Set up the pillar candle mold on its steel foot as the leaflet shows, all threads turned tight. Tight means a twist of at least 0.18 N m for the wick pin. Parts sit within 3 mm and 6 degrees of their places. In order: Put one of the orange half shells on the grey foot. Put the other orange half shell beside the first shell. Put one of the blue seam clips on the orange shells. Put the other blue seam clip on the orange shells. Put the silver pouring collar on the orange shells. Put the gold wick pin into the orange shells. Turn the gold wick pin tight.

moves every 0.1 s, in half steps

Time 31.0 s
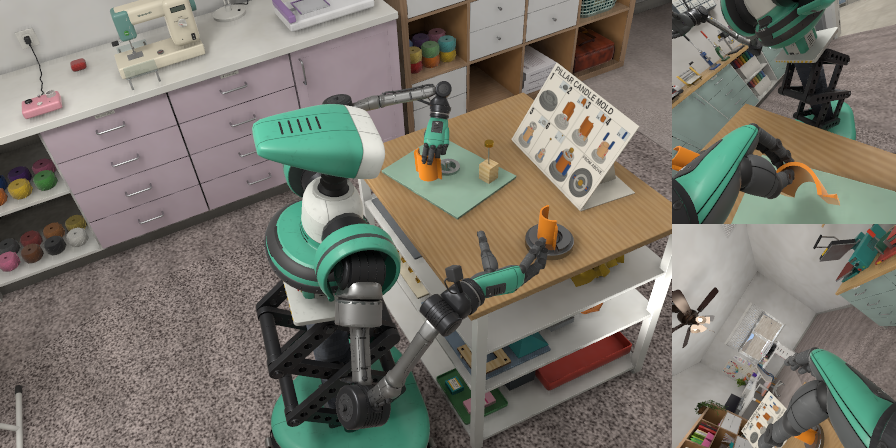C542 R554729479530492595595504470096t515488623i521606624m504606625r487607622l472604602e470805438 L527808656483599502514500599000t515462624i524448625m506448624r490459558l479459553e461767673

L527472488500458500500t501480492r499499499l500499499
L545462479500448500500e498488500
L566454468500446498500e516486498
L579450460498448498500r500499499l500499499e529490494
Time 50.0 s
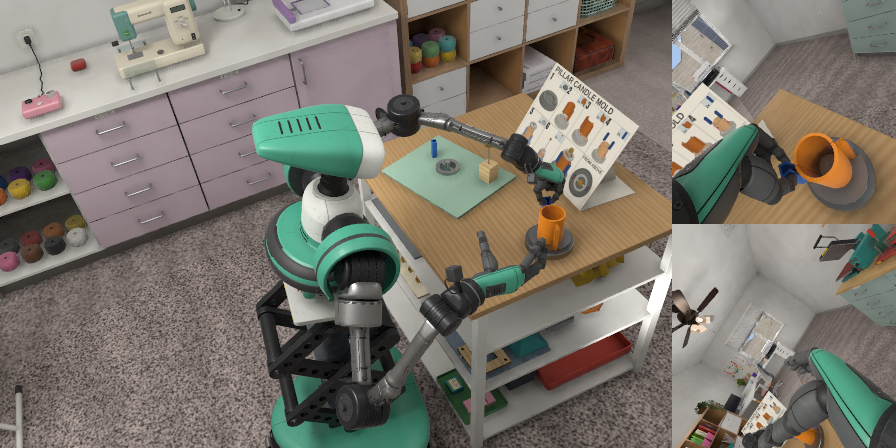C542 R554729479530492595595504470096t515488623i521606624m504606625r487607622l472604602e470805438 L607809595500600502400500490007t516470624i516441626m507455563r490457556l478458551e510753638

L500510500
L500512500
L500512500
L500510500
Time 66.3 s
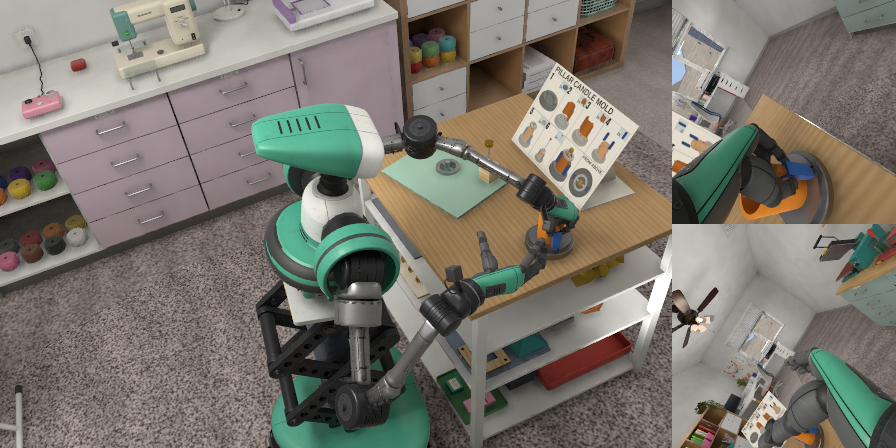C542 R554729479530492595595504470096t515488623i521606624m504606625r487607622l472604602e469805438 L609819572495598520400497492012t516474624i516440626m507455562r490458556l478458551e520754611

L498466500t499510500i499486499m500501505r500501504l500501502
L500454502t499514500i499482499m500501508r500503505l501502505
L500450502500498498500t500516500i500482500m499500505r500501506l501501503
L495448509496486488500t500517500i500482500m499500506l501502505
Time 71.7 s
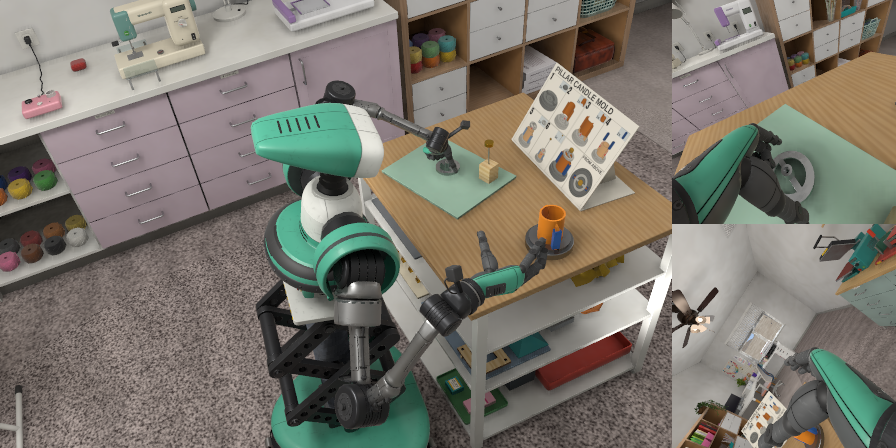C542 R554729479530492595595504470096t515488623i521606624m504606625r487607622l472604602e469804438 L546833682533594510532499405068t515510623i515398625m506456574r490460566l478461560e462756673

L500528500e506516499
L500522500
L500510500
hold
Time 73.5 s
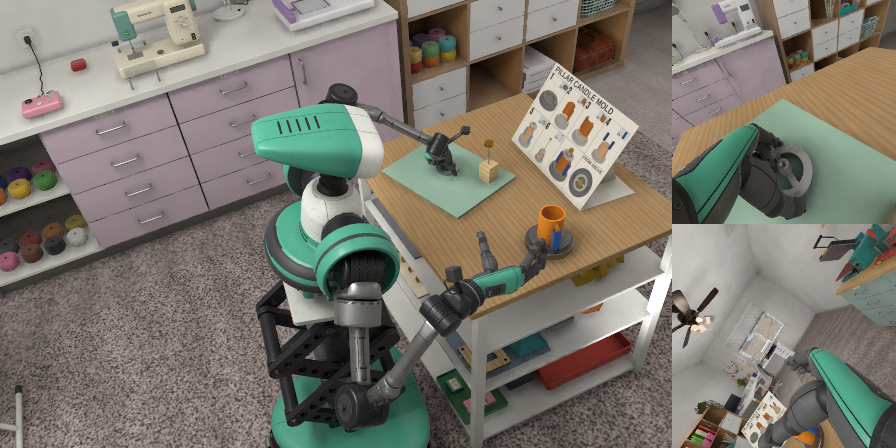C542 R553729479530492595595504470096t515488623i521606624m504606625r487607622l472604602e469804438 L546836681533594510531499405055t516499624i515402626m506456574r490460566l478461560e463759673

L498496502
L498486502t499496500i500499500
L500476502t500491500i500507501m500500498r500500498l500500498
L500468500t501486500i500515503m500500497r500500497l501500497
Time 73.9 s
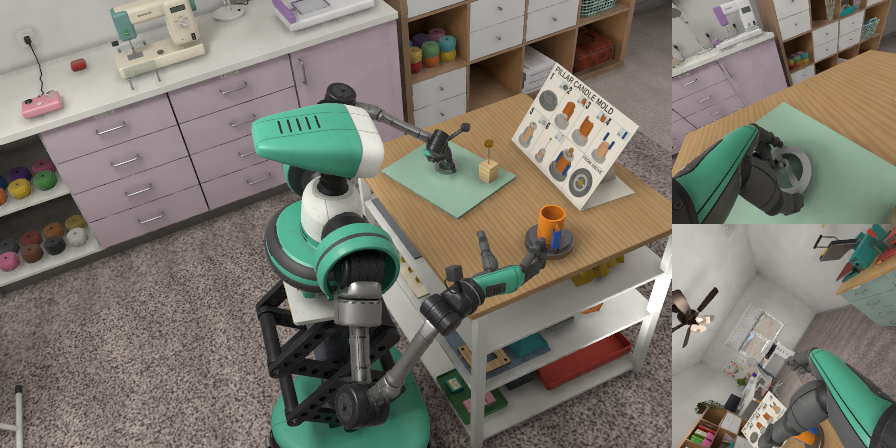C542 R554729479530492595595504470096t515488623i521606624m504606625r487607622l472604602e469804438 L546833682533594510532499405046t515491625i515406627m506456573r490460565l478461559e462758674

L498468500t501483499i501516502m500500497
L500472500t501485499i501514500m500500497r500500497l501499497
L500484500t499503500i500486497m500500503r500500503l500500503
Lt499502500i499483496
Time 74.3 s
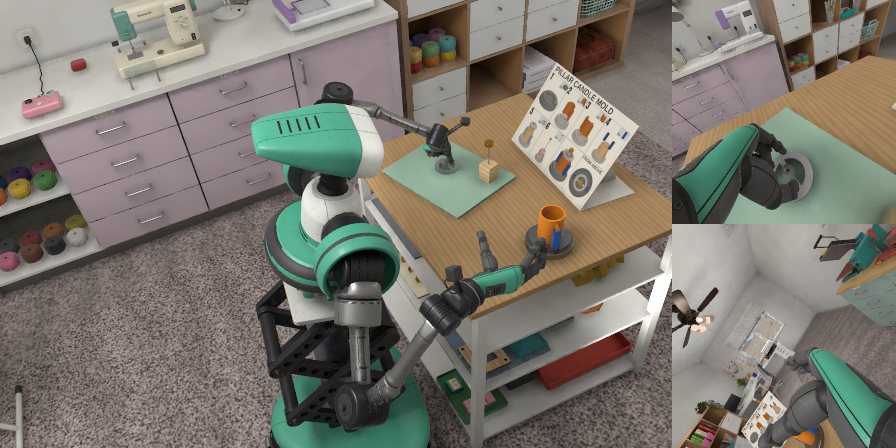C542 R554729479530492595595504470096t515488623i521606624m504606625r487607622l472604602e469804438 L546828682533594510532499405031t516480624i515412628m506456572r491460564l479461558e460757674

Lt499500500i499487497
Lt500497500l500500501
Lt500497500i500504500
Lt500497500i500505500
Lt500498500i500505500
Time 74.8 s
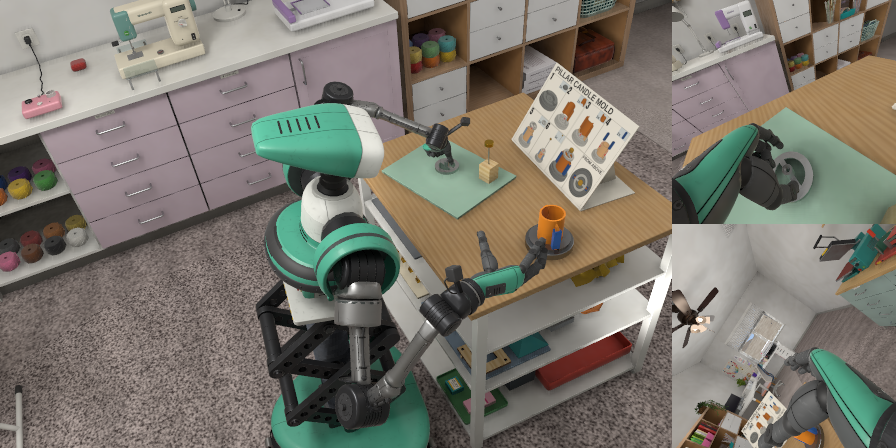C542 R554729479530492595595504470096t515488623i521606624m504606625r487607622l472604602e469804438 L546828682533594510532499405031t515478624i515408625m506456574r491460566l479461560e461757674

Li500504500
Li500505500
Lt500499500i500505500
Li500505500
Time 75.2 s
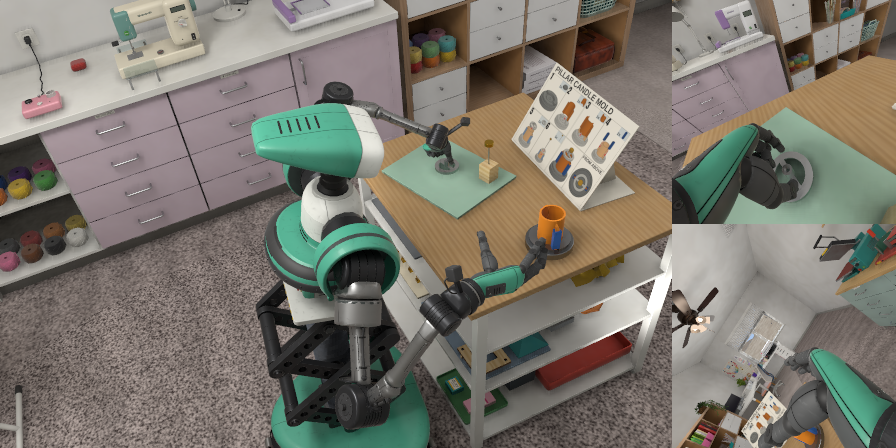C542 R554729479530492595595504470096t515488623i521606624m504606625r487607622l472604602e469804438 L546828682533594510532499405026t515477624i515415625m506456574r491460566l479461560e461757674

Lt500498500i500505500
Lt500498500i500505500
Lt500498500i500505500
Lt500498500i500505500
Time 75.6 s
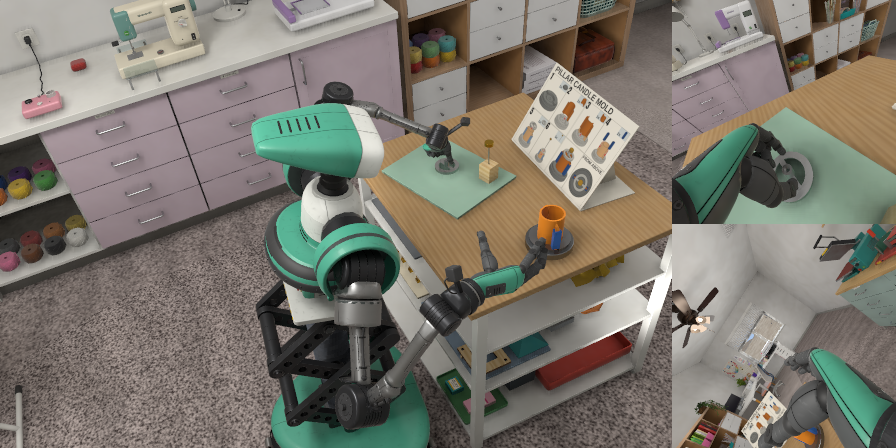C542 R554729479530492595595504470096t515488623i521606624m504606625r487607622l472604602e469804438 L546828682533594510532499405021t515475624i515421625m506456574r491460566l479461560e461757674

Lt500497500i500505500
Li500505500
Lt500497500i500505500
Lt500497500i500505500
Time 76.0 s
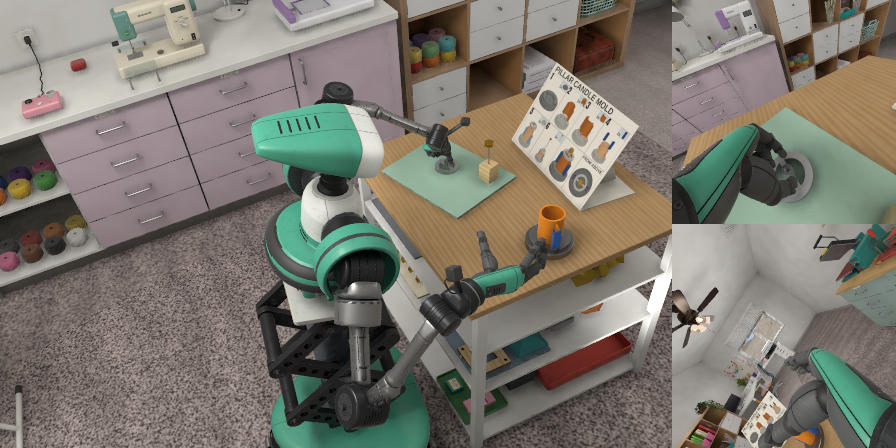C542 R554729479530492595595504470096t515488623i521606624m504606625r487607622l472604602e469804438 L546828682533594510532499405015t515472624i515426625m506456574r491460566l479461560e461757674

Lt500497500i500505500
Lt500497500i500505500
Lt500497500i500505500
Lt500497500i500505500
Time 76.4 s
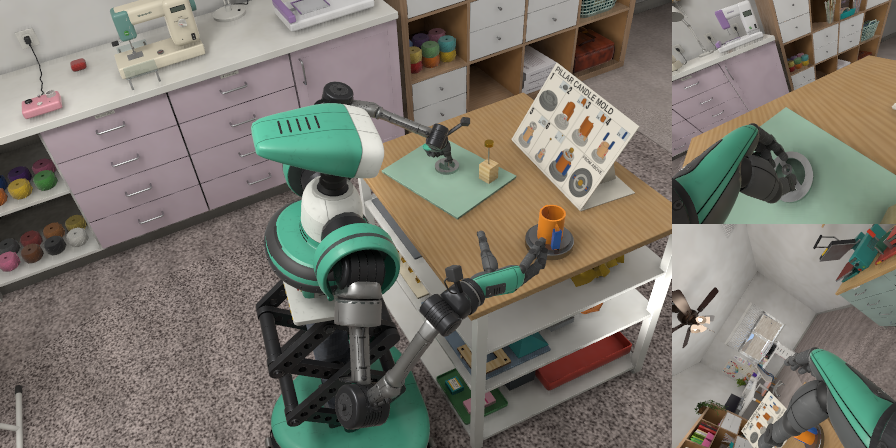C542 R554729479530492595595504470096t515488623i521606624m504606625r487607622l472604602e469804438 L546828682533594510532499405009t515468624i515432626m506456574r491460566l479461560e461757674

Lt500497500i500505500
Lt500496500i500506500
Li500506500
Lt499496500i500506500
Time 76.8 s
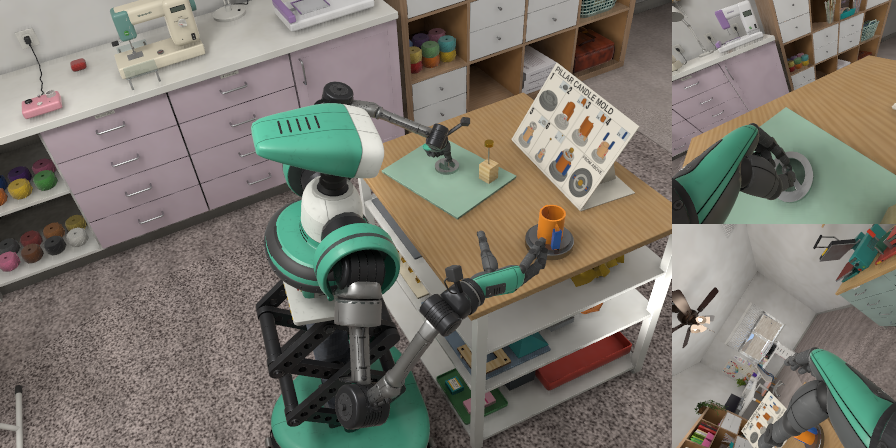C542 R554729479530492595595504470096t515488623i521606624m504606625r487607622l472604602e469804438 L546828682533594510532499405002t516464624i516439626m506456574r491460566l479461560e461757674

Lt499496500i500506500
Lt500496500i501506500
Lt500496500i501506500
Lt500503500i500501500
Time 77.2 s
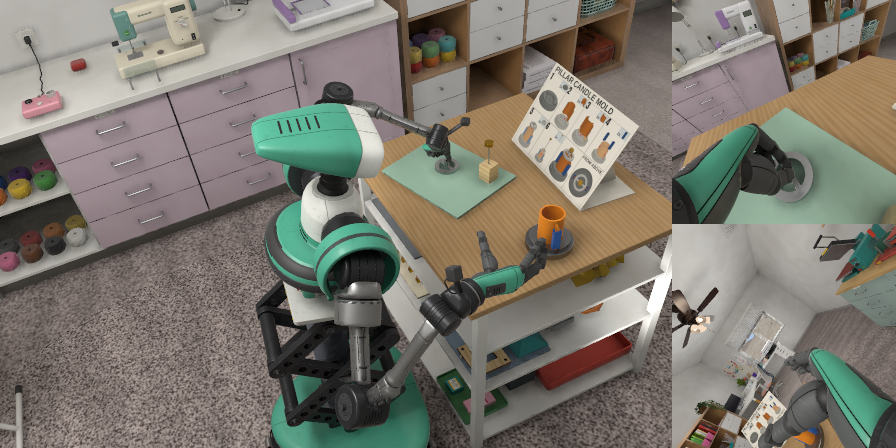C542 R554729479530492595595504470096t515488623i521606624m504606625r487607622l472604602e469804438 L546828682533594510532499405000t515460624i516445626m506456574r491460566l479461560e461757674

Lt500510500i499492499
Lt500516500i499485499
Lt500518500i499481500
L498498502t500519500i499480500
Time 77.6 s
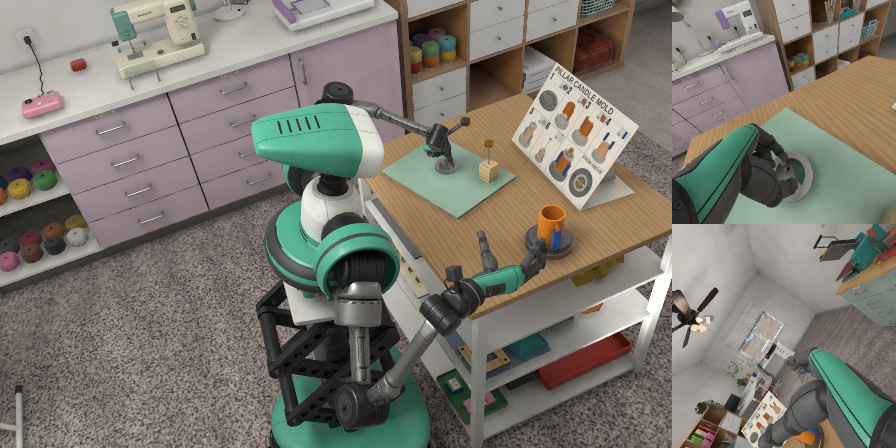C542 R554729479530492595595504470096t515488623i521606624m504606625r487607622l472604602e469804438 L546828682533594510532499405019t515477625i515429625m506456575r491460566l479461560e461757674

Lt500519500i500481500
Lt500519500i500482500
L500500500502500500500t500519500i500482500
Lt500518499i500483499
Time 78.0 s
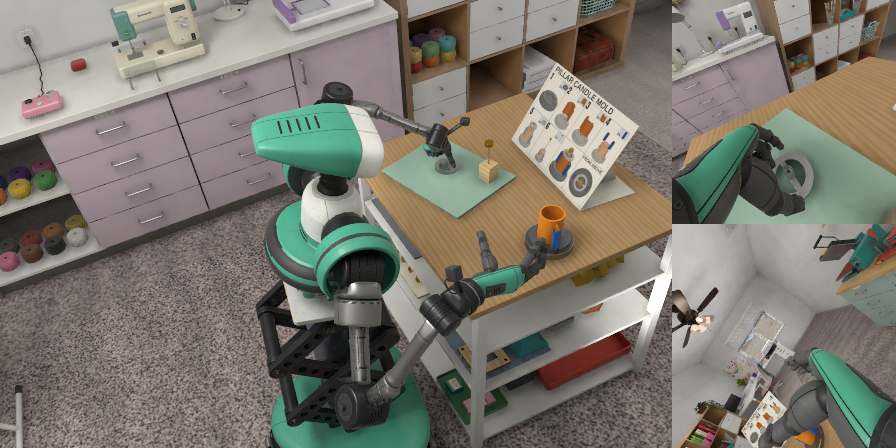C542 R554729479530492595595504470096t515488623i521606624m504606625r487607622l472604602e469804438 L546828682533594511532500405054t515500625i515406626m506456575r491460566l479461560e460757674

Lt500514499i500487499
L498500500
hold
hold
hold
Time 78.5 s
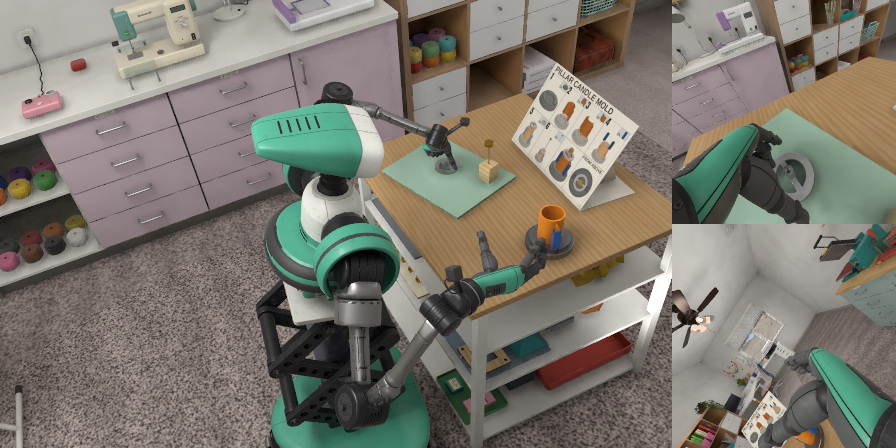C542 R554729479530492595595504470096t515488623i521606624m504606625r487607622l472604602e469804438 L546828682533594511532500405069t515511623i515398625m506456575r491460566l479461560e460757674

L500500502500500502500
hold
hold
L498498500502500500500
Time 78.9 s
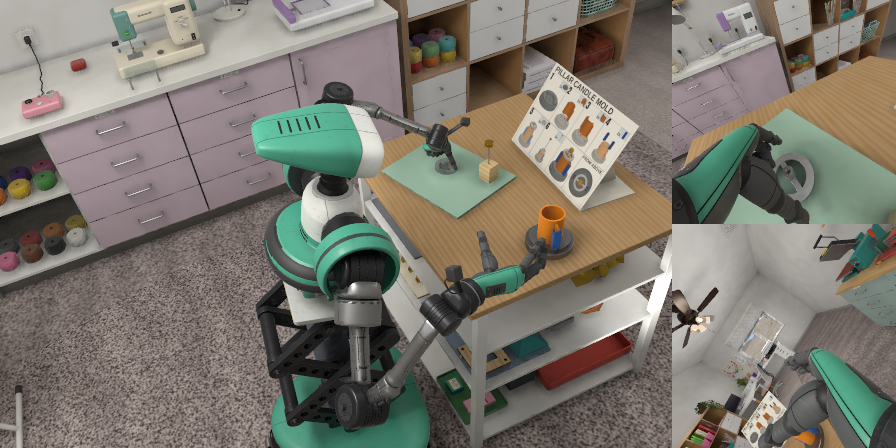C542 R554729479530492595595504470096t515488623i521606624m504606625r487607622l472604602e469804438 L546828682532594511532501405069t515511623i515398625m506456575r491460566l479461560e461757674

hold
hold
L500500502
hold
hold
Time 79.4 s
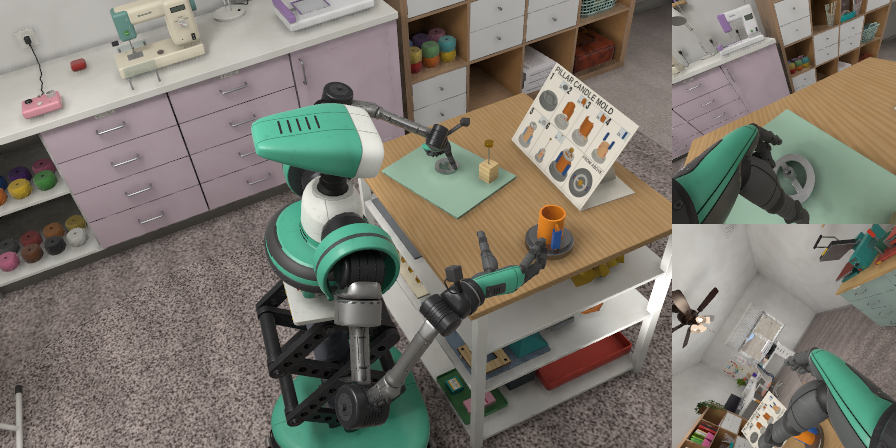C542 R554729479530492595595504470096t515488623i521606624m504606625r487607622l472604602e469804438 L545828683532594512532501405069t515511623i515398625m506456575r491460566l479461560e460757674

L498500500
hold
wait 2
L500498502502500500500
hold
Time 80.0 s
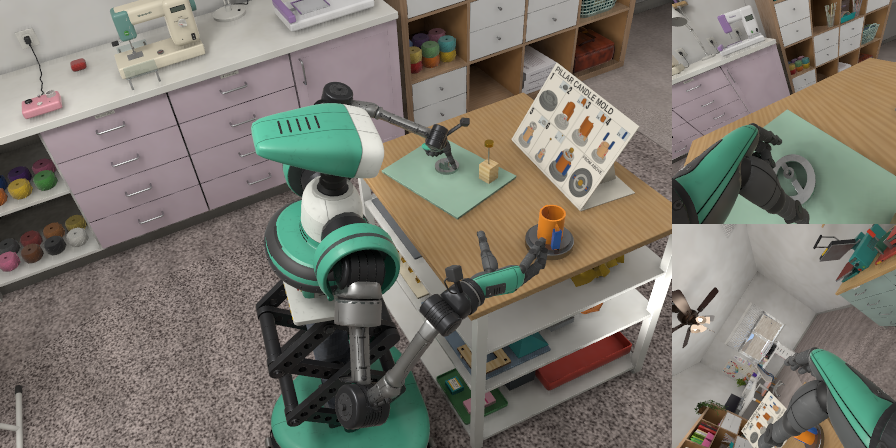C542 R554729479530492595595504470096t515488623i521606624m504606625r487607622l472604602e469804438 L545828683532594513532502405069t515511623i515398625m506456575r491460566l479461560e460757674

L500506500
L500512500
L500516500
L500516500
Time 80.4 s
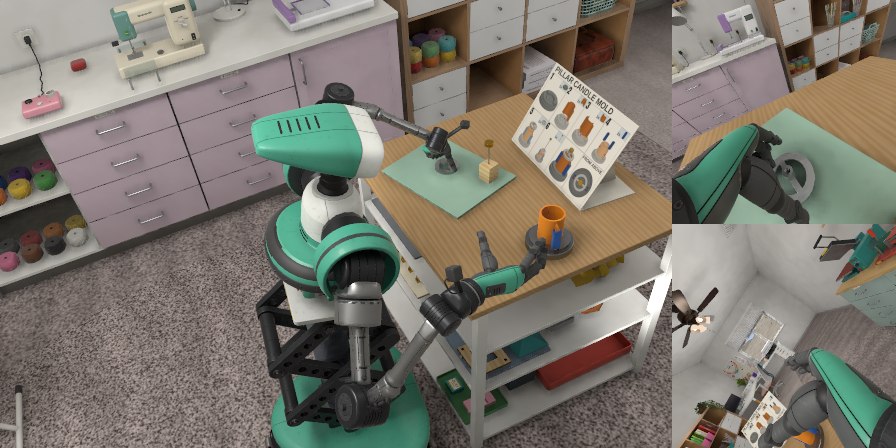C542 R554729479530492595595504470096t515488623i521606624m504606625r487607622l472604602e469804438 L545831683532594513532502405069t515511623i515398625m506456575r491460566l479461560e461758674

L498516500
L498516500
L500514500
L500514500
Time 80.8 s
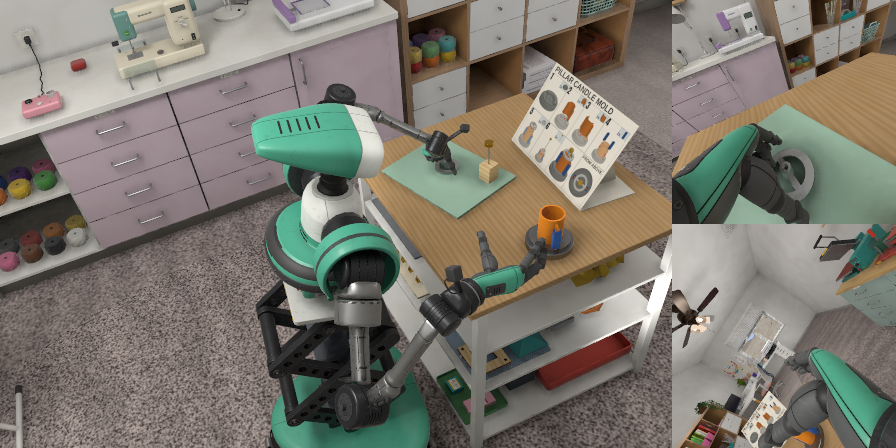C542 R554729479530492595595504470096t515488623i521606624m504606625r487607622l472604602e469804438 L545834683532594513532502405069t515511623i515398625m506456575r491460566l479461560e462759674

L500514500
L500512500
L500506500
hold
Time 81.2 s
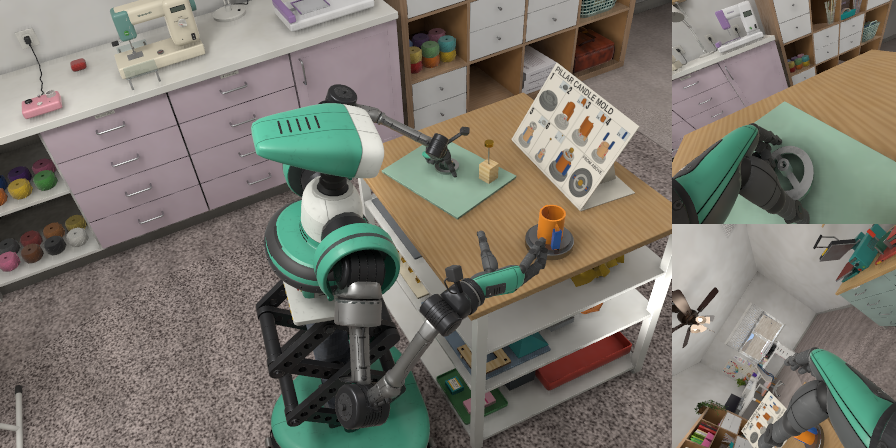C542 R554729479530492595595504470096t515488623i521606624m504606625r487607622l472604602e469804438 L545837683532594513532502405069t515511623i515398625m506456575r491460566l479461560e463759673

hold
L500500500498500500500t500492501i500505501
L500502500496502499500
Lt500492501i500504500
Lt500493501i500498499
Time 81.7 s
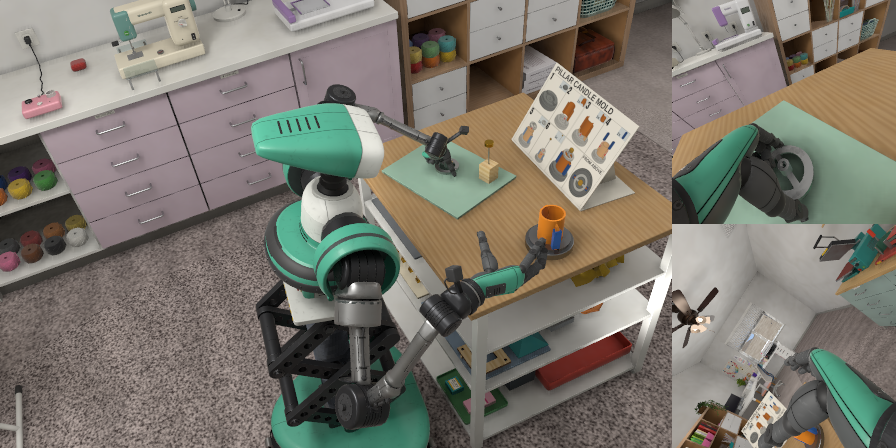C542 R553729479530492595595504470096t515488623i521606624m504606625r487607622l472604602e469804438 L545837683533594511531500405060t515506624i515405627m506456575r491460566l479461560e462759674

Lt500493500i500493498
hold
hold
Lt499492501
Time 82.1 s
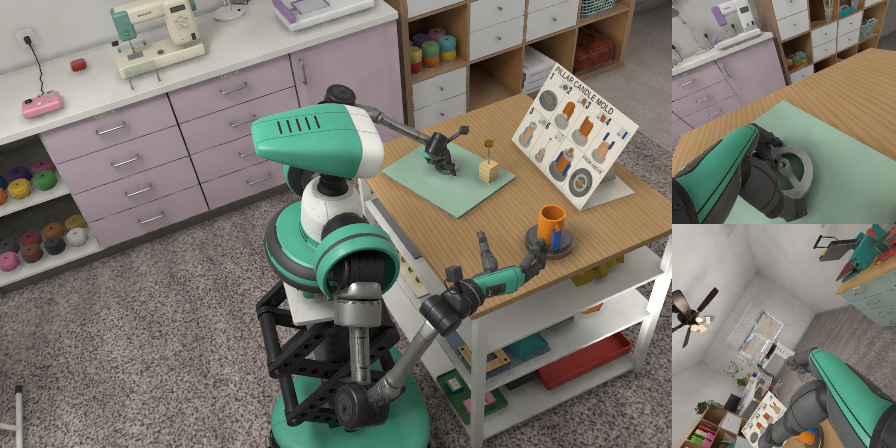C542 R553729479530492595595504470096t515488623i521606624m504606625r487607622l472604602e469804438 L545836683533594510531499405057t516501624i515401626m506456575r491460566l479461560e462759674

Lt499492501
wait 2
Lt499494500
hold
Lt499494500
Lt499493500
hold
Lt499493500
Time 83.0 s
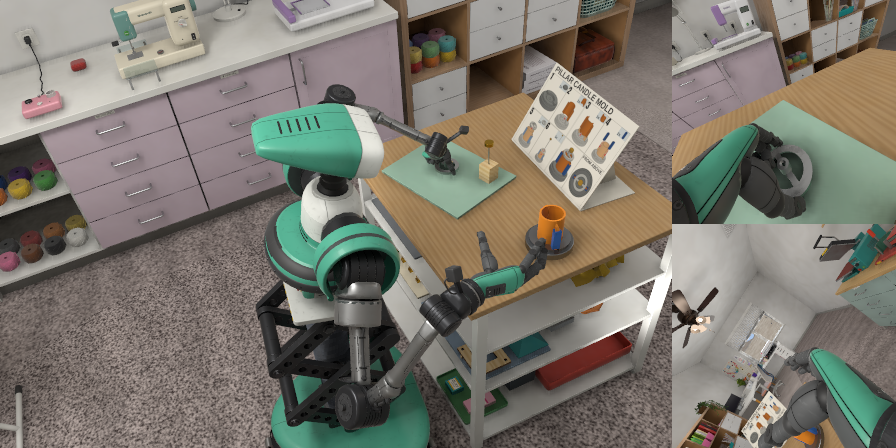C542 R553729479530492595595504470096t515488623i521606624m504606625r487607622l472604602e469804438 L545836683533594510531499405054t516498624i515401626m506456575r491460566l479461560e462759674

Lt499493500
Lt499493500
Lt499493500
L498502502t499493501i500503501m500500499r500500499l500500499
L498500502t500486500i500510502m500500497r500500497l500500498
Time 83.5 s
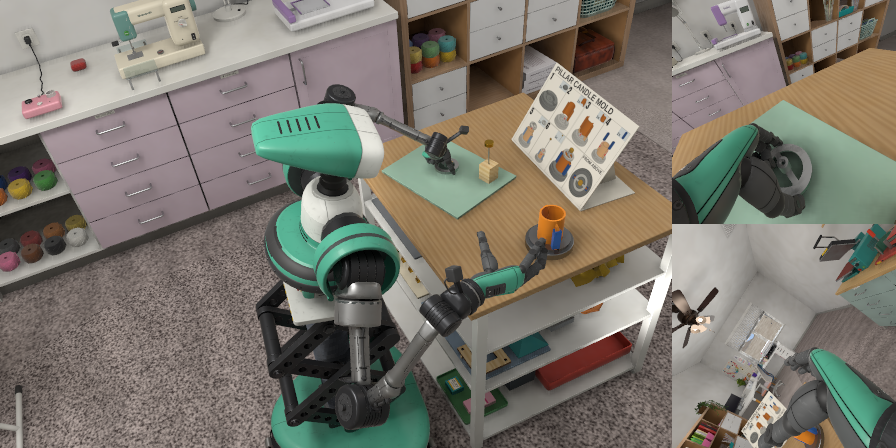C542 R554729479530492595595504470096t515488623i521606624m504606625r487607622l472604602e469804438 L545836683533594510531499405052t516496624i515401626m506456574r491460566l479461559e462759674

Lt500480500i500516503l501500497
Lt500480499m500500497r500500497
Li500515502m500500497r499500497l501499497
Lm500500497
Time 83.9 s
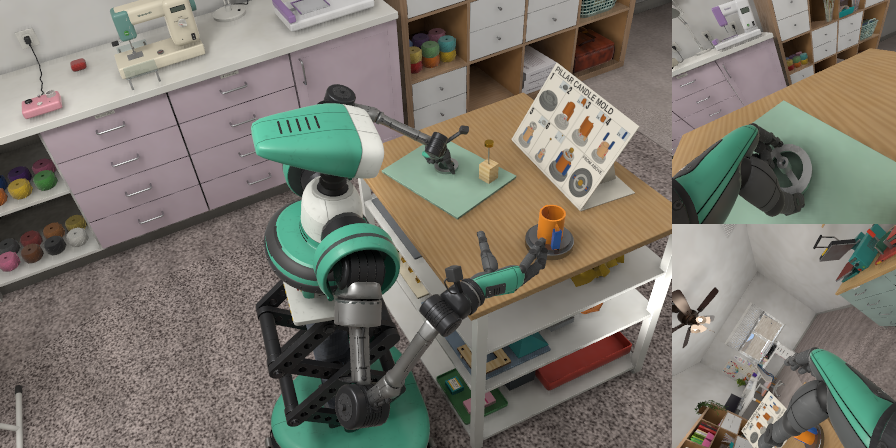C542 R553729479530492595595504470096t515488623i521606624m504606625r487607622l472604602e469804438 L545836683533594511531500405049t516494624i515403626m506456570r490460562l479460556e462759674

Lm500500497r500500497l500500498
Lm500500497r500500497l500500498
hold
Lm500500497r500499497l500499498
L498500502
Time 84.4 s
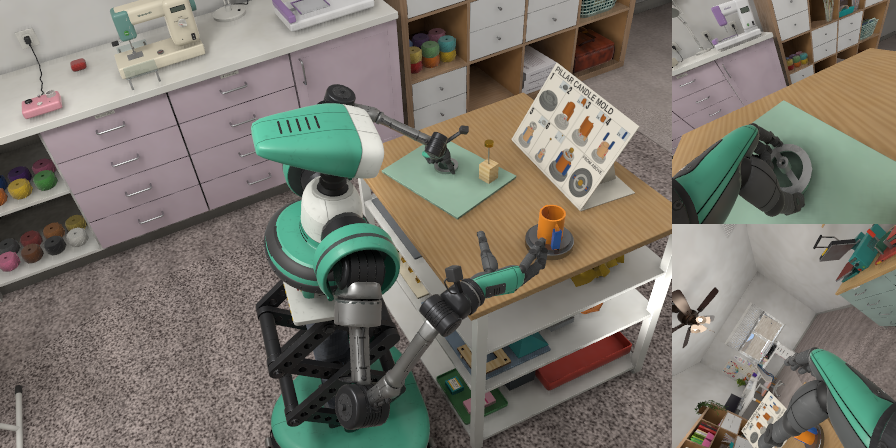C542 R553729479530492595595504470096t515488623i521606624m504606625r487607622l472604602e469804438 L545836683533594510531500405049t516494624i515403626m506456566r490460559l479460553e461759674

L498496502m500500497l500499498
L500490502
L502482500m500499498r499499499l500499499
L500476498
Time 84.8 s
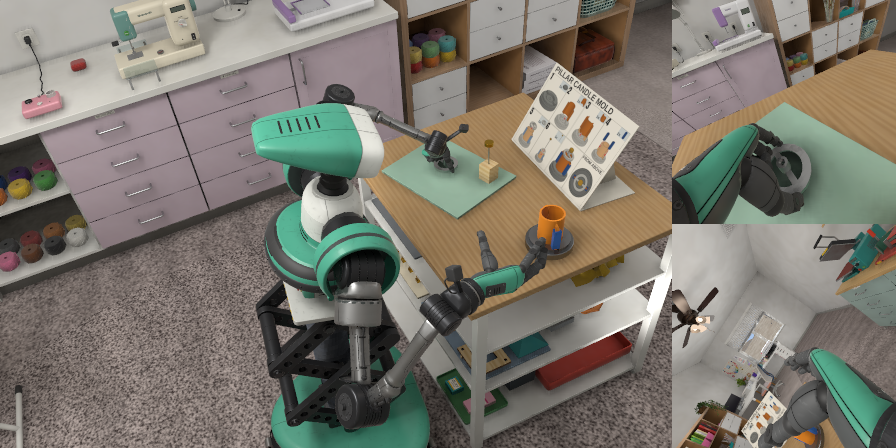C542 R554729479530492595595504470096t515488623i521606624m504606625r487607622l472604602e469804438 L545834683533594511531500405049t515493624i515403626m506456563r490459557l478459551e461759674

L500474498
L500474500r500499499
L500476500
L500480500
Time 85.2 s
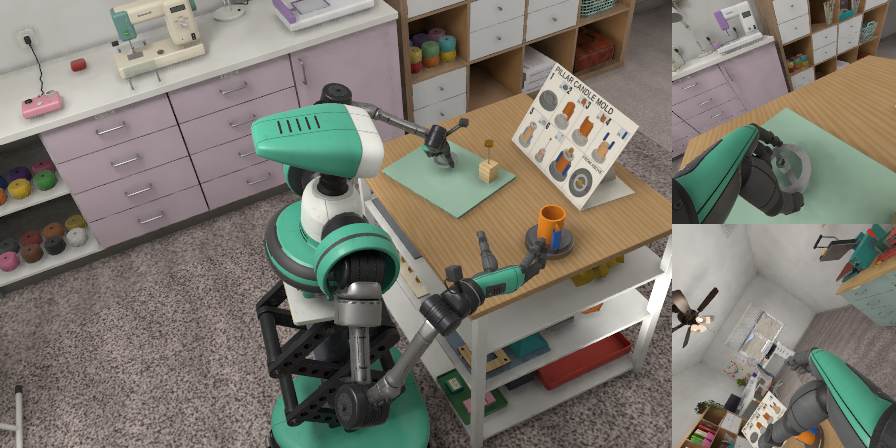C542 R554729479530492595595504470096t515488623i521606624m504606625r487607622l472604602e469804438 L545829683533594511531500405049t515493624i515403626m506455563r490458556l478458551e459758674

hold
hold
hold
L508480487500506500500
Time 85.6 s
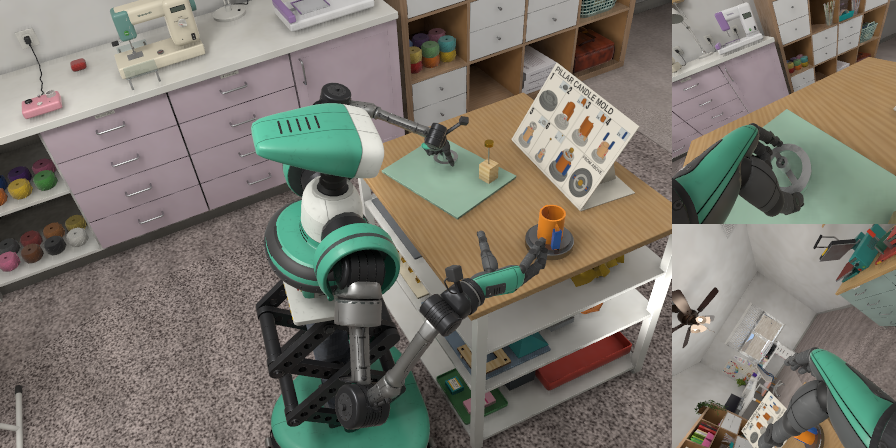C542 R554729479530492595595504470096t515488623i521606624m504606625r487607622l472604602e469804438 L545828683533594511531500405049t515493624i515403626m506455563r490457556l478458551e459758674

L518460471500512500500e506484499
L531450449500512502500e527476494
L542452431500512502500
L551456418500512500500
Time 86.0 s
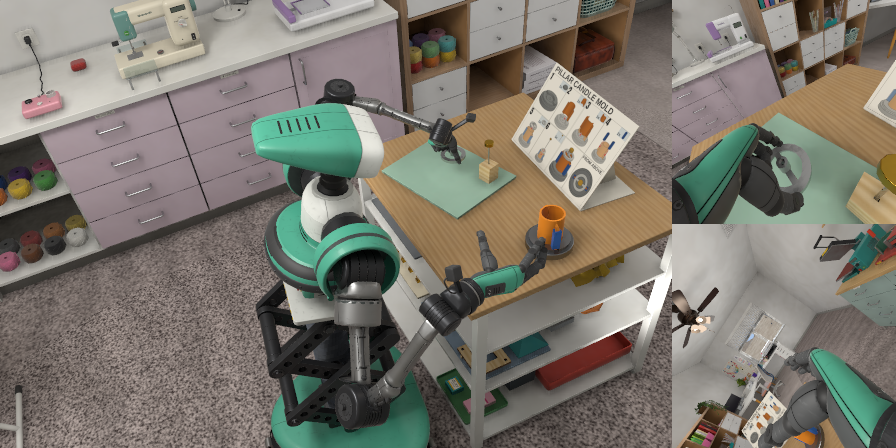C542 R553729479530492595595504470096t515488623i521606624m504606625r487607622l472604602e469804438 L552818673533594508522500402049t515493624i515402626m506455563r490457556l478458551e464754673

L550464416500512500500
L552468414500510500500
L554470413500510500500e572480467
L556470411500510500500e573478461
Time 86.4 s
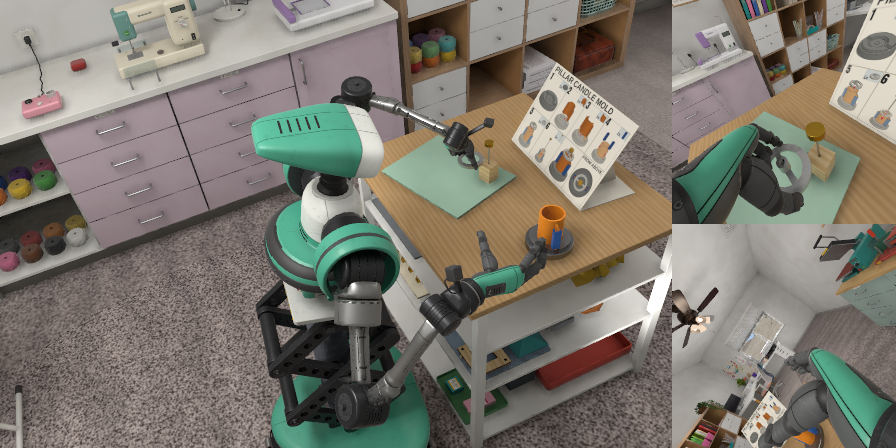C542 R554729479530492595595504470096t515488623i521606624m504606625r487607622l472604602e469804438 L563811654534594505514500401049t515493624i515402626m506455563r490457556l478458551e479751667

L553472409498508500500e572482455
L553474409498508500500e570488451
L554476411500510500500e569492445
L556480411500510500500e566492440
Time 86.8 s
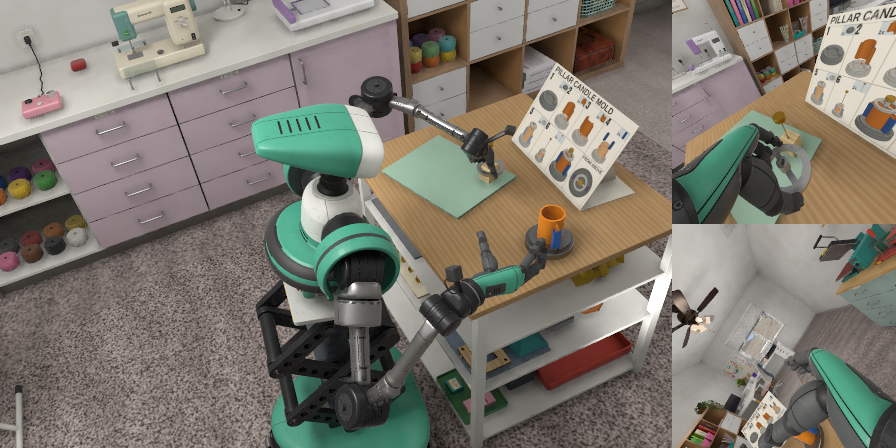C542 R554729479530492595595504470096t515488623i521606624m504606625r487607622l472604602e469805438 L575806634533594503508500400049t515493624i515402626m506455563r490457556l478458551e494748657

L555480409500508500500e563490434
L553482409500508500500e559494431
L555484409500510500500e554500427
L555486409500510498500e549498422
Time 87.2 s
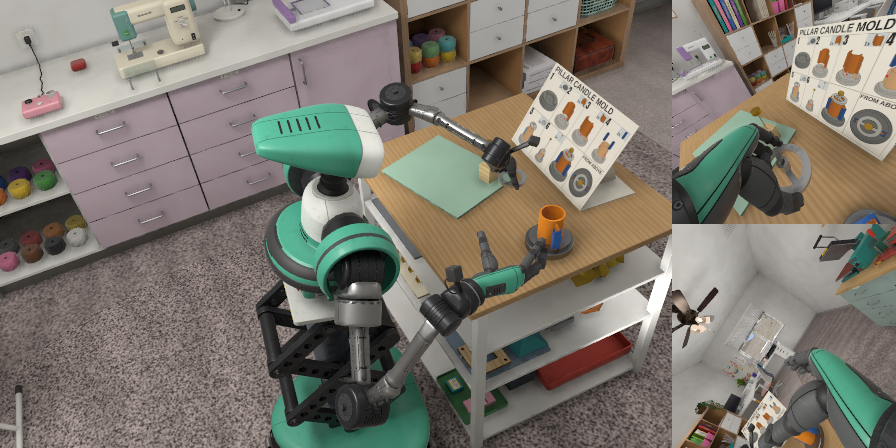C542 R554729479530492595595504470096t515488623i521606624m504606625r487607622l472604602e469804438 L588802614533595501501500400049t515493624i515402626m506455563r490457556l478458551e507746641

L553490409500510498500
L555492409500512498500
L556496411500512500500
L551504418500512500500
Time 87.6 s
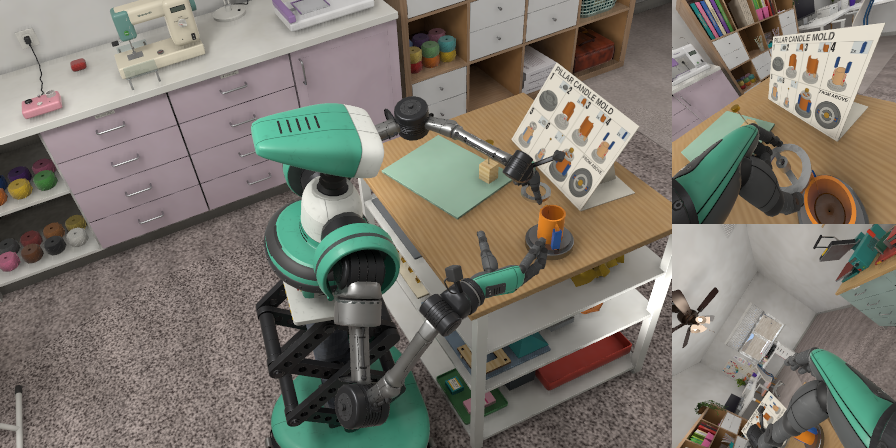C542 R554729479530492595595504470096t515488623i521606624m504606625r487607622l472604602e469804438 L600801594532595498493500400049t515493624i515402626m506455563r490457556l478458551e517748622

L544512427500514498500e519512422
L531520451500514498500
L518522473500512498500
L509516491
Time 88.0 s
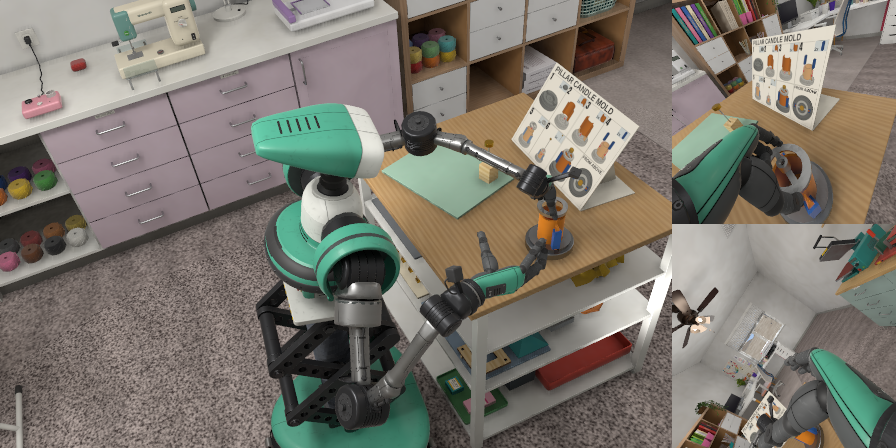C542 R554729479530492595595504470096t515488623i521606624m504606625r487607622l472604602e469804438 L607805582532595495484500401049t515493624i515402626m506455563r490457556l478458551e519751610

hold
hold
hold
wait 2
L498498502
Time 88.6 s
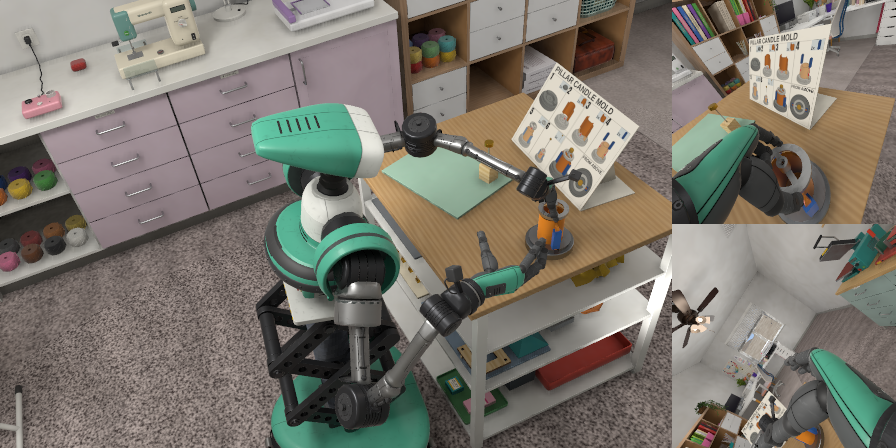C542 R554729479530492595595504470096t515488623i521606624m504606625r487607622l472604602e469804438 L607805582532594494483500401049t515493624i515402626m506455563r490457556l478458551e519752610

hold
hold
hold
L500502500e500510502
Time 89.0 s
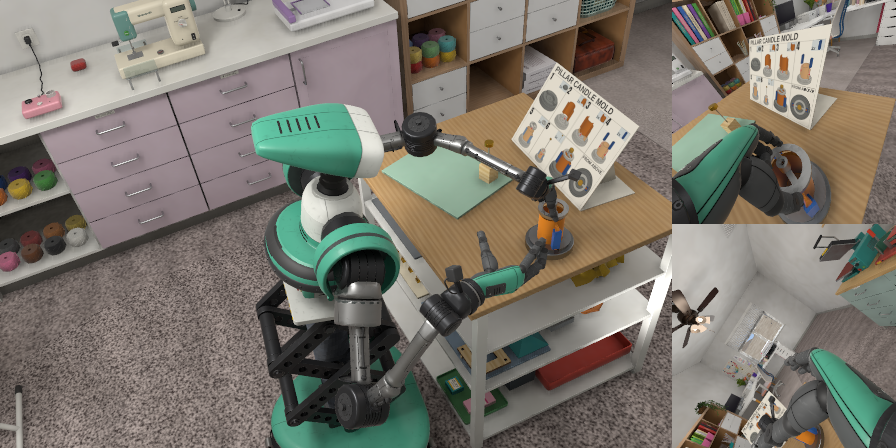C542 R554729479530492595595504470096t515488623i521606624m504606625r487607622l472604602e469804438 L607805582533594494483500401049t515493624i515402626m506455563r490457556l478458551e519752610

L500506500e501516504
L500508500e499514504
L500510500e500514502
L500508500e500512500
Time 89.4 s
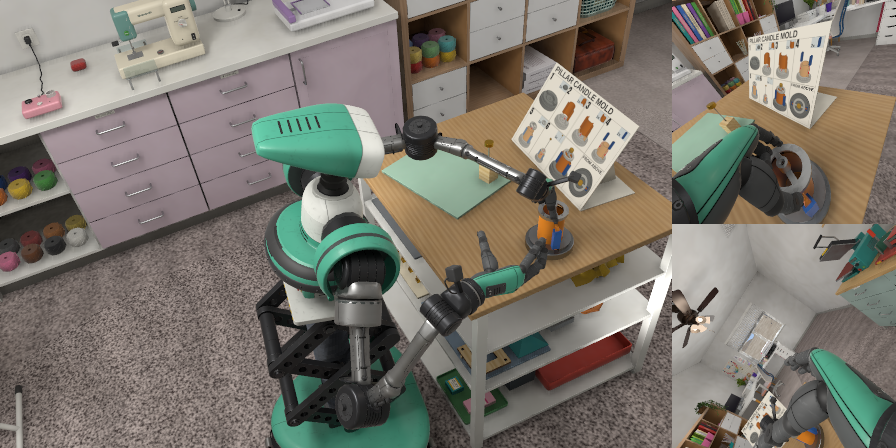C542 R554729479530492595595504470096t515488623i521606624m504606625r487607622l472604602e469804438 L607808582532594494483500401049t515493624i515402626m506455563r490457556l478458551e520755611

L498510500
L498508500
L500512500
L500508500
